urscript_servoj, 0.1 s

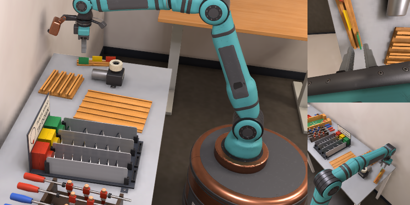R joints -7 19 83 0 78 -14, 844 100 889, 0 0 -100, -36 93 0, 23. Base. Camera 51 1907 2013, 20 -79 -58, -95 -30 9
servoj([-0.1263, 0.3380, 1.4403, 0.0020, 1.3566, -0.2434])
rq_move(201)
set_base([0.000, 0.000, 0.0000])

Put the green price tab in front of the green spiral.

servoj([-0.1268, 0.3434, 1.4676, 0.0017, 1.3255, -0.2513])
rq_move(208)
set_base([0.000, 0.000, -0.0002])
